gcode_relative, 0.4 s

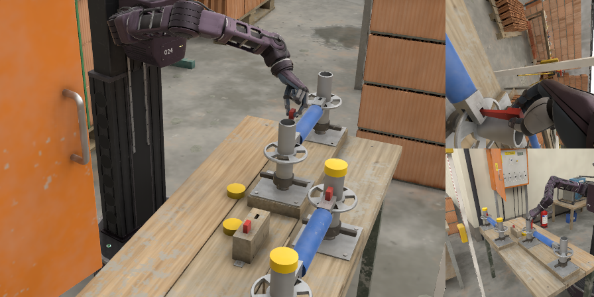R 631 -80 984, 14 -52 -84, 96 27 -1, 9, tips 13 28 105, 20 49 105, 5 49 106, -9 35 47, -18 35 43. Base. Camera 1423 -1482 1744, -52 70 -48, 80 60 1

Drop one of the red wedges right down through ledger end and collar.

G91 G1 X-0.8 Y0.5 Z-12.7 A0.0 B0.0 C0.0 S0.0
